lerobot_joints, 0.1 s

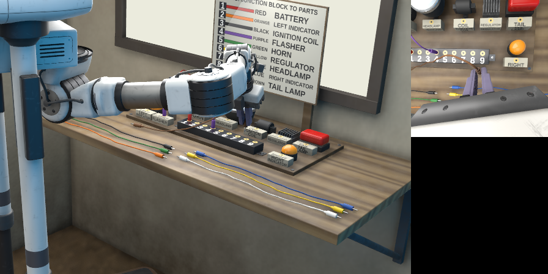R joints 57 100 -89 110 91 -65 21, 784 44 121, 34 24 -91, 56 -83 0, 11. Torso joints 628. Base. Camera -218 -1372 727, 49 80 -36, 86 -51 5
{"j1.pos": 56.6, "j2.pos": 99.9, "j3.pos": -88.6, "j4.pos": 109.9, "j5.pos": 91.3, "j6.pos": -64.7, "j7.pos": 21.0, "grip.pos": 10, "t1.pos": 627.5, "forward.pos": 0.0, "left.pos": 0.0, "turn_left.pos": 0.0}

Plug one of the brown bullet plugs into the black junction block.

{"j1.pos": 57.0, "j2.pos": 99.6, "j3.pos": -90.5, "j4.pos": 112.1, "j5.pos": 82.4, "j6.pos": -58.2, "j7.pos": 32.7, "grip.pos": 0, "t1.pos": 627.5, "forward.pos": 0.1, "left.pos": 0.0, "turn_left.pos": 0.0}
